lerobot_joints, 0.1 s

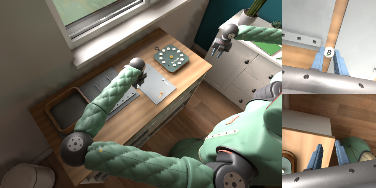R joints 100 99 -99 136 -90 92 108, 454 -512 90, 0 0 -100, -94 -34 0, 30. L joints 100 36 -104 113 -85 79 71, 688 60 70, 0 0 -100, -8 -100 0, 23. Torso joints 527. Base. Camera 302 453 968, 32 -36 -88, -73 -69 1
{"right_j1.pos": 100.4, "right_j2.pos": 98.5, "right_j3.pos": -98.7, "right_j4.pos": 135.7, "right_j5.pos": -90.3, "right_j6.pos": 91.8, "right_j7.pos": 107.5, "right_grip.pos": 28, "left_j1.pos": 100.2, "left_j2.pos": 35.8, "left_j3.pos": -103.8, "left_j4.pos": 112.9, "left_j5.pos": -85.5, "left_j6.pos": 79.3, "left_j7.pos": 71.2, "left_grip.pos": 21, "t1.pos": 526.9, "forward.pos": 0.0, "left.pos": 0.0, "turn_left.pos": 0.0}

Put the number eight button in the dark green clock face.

{"right_j1.pos": 100.4, "right_j2.pos": 98.5, "right_j3.pos": -98.7, "right_j4.pos": 135.8, "right_j5.pos": -90.3, "right_j6.pos": 91.8, "right_j7.pos": 107.6, "right_grip.pos": 28, "left_j1.pos": 100.7, "left_j2.pos": 29.8, "left_j3.pos": -103.1, "left_j4.pos": 110.8, "left_j5.pos": -84.3, "left_j6.pos": 79.1, "left_j7.pos": 74.7, "left_grip.pos": 0, "t1.pos": 527.3, "forward.pos": 0.0, "left.pos": 0.0, "turn_left.pos": 0.0}
